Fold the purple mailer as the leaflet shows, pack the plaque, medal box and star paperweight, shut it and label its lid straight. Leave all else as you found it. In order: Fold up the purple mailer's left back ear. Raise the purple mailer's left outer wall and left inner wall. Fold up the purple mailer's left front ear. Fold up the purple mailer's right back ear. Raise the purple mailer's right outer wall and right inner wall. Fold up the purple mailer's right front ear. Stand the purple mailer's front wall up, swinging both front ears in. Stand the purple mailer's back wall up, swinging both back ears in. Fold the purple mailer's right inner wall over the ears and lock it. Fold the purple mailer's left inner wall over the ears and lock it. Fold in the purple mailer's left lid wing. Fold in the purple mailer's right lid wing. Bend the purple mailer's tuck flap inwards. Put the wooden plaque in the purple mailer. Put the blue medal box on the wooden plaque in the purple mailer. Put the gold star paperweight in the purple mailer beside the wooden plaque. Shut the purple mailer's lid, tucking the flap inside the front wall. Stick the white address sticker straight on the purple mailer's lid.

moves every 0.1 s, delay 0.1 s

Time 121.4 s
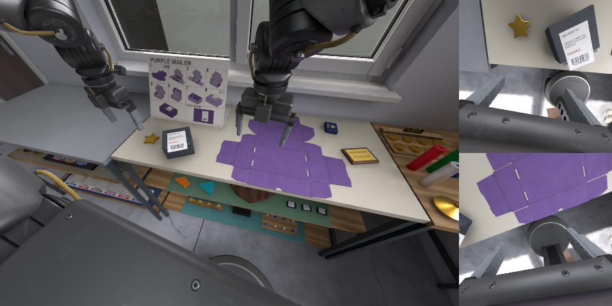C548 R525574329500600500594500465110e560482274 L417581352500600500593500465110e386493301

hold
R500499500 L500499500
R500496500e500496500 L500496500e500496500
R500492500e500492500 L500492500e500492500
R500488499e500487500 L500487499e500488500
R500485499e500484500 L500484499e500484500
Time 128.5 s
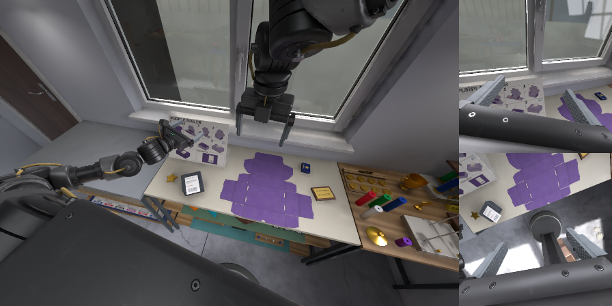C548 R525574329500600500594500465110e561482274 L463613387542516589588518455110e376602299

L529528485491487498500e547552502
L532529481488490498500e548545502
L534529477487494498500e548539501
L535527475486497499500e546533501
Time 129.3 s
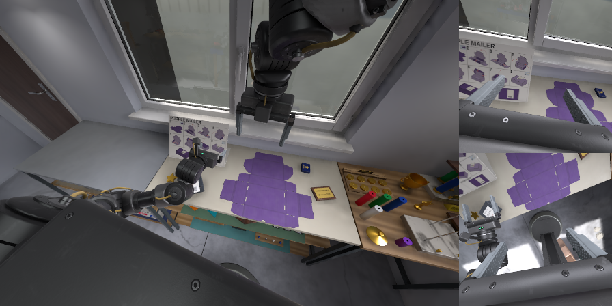C548 R525574329500600500594500465110e560482274 L486632373528541587595503468110e406627300

L521510482492503500500e522509501
L515507487495502500500e515506501
L509504493497501500500e509503500
Le503501500
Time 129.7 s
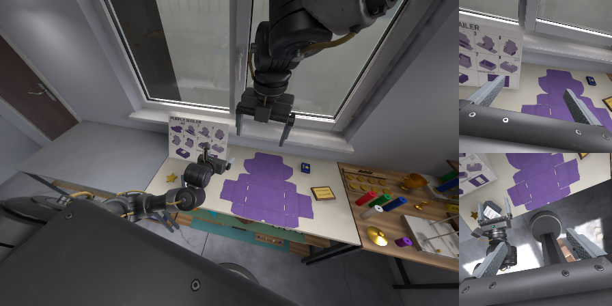C548 R525574329500600500594500465110e560482274 L495637365531550581594500465110e416631300

hold
hold
hold
R500500500
R497502500500500501500
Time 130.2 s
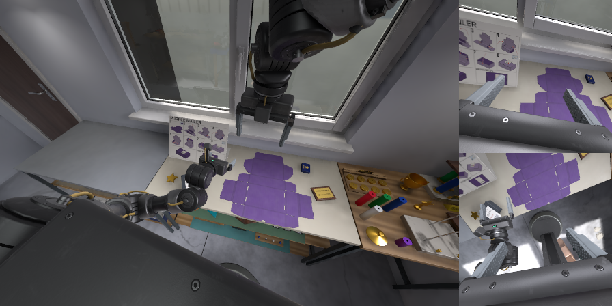C548 R525575329500600500594500465110e560482274 L495638365531551580594499465110e416632300

R493506499500501503500
R487510499499502506500
R482514498499502509500
R477517498498503511500e514513514
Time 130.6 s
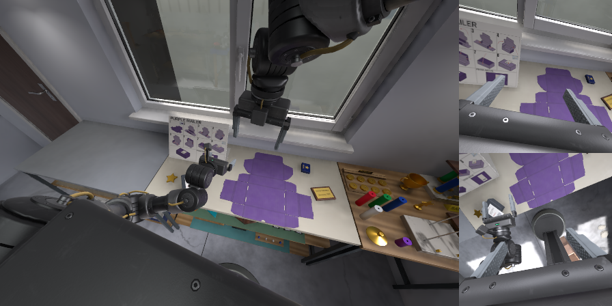C548 R521578329493600499593506463110e563484277 L496637365531551581594499465110e417632300

R472518496498504514500e516516515
R465518494497506517500e519520518
R459517492495508520500e523525521
R455515490493509522500e525530523
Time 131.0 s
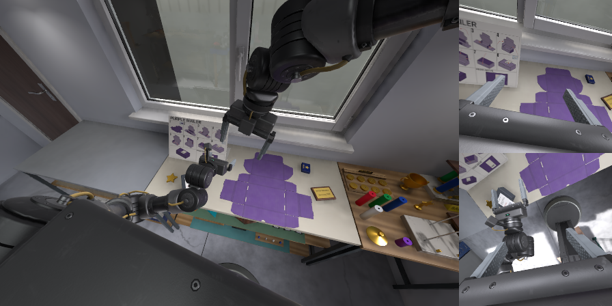C548 R508585327473596496587523456110e570492284 L495637365531551581594499465110e417632300

R451510489492511525500e527535524
R449504488490514528500e530540523
R447495488487517530500e532545523
R449486489483519532500e532550521
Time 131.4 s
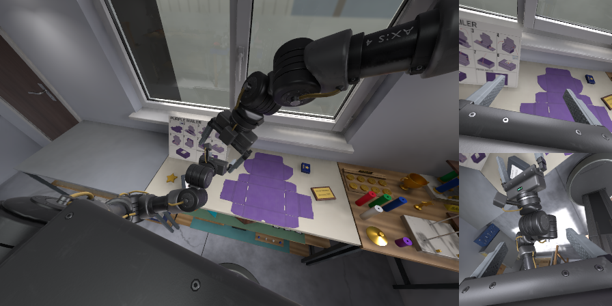C548 R491587323445583492569541440110e577502291 L495637365531551581594499465110e417632300

R453476492480521534500e533555519
R459467496476523537500e533561516
R468458503471525539500e534566512
R481452510467525540500e531571508
